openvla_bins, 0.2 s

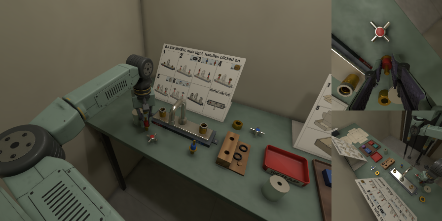R -86 44 670, 0 77 64, -97 15 -18, 19. Base. Head 31 40. Camera 523, 0 -77 -64

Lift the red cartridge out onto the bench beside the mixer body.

128 129 129 128 128 128 17 128 128 128 128 128
